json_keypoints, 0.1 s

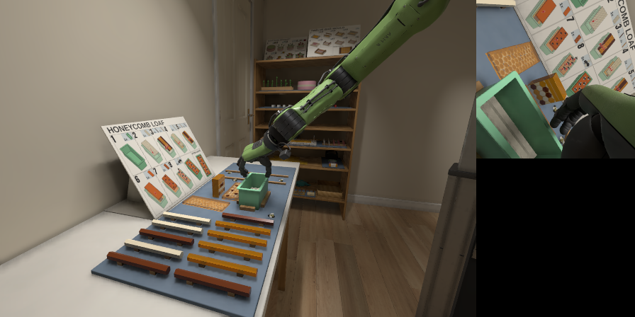R 253 -572 94, -42 -29 -86, 54 -84 2, 60, tips 15 9 124, 24 83 125, 6 84 126, -10 43 56. Base. Camera 772 -68 330, -64 -73 -25, -75 66 -1
{"arm": {"points": [303.4, -537.3, 197.3, 231.6, -538.1, 93.3, 274.5, -605.1, 94.6], "thumb": [15.3, 8.9, 124.2], "index": [24.0, 83.5, 125.4], "middle": [5.7, 83.5, 125.8], "ring": [-10.2, 43.1, 56.3]}, "base": [0.0, 0.0, 0.000]}

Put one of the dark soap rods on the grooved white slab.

{"arm": {"points": [303.4, -537.2, 197.2, 230.2, -535.8, 93.0, 276.0, -607.4, 94.6], "thumb": [15.1, 6.5, 124.2], "index": [24.0, 86.6, 125.4], "middle": [5.7, 87.3, 125.8], "ring": [-10.2, 40.5, 62.9]}}
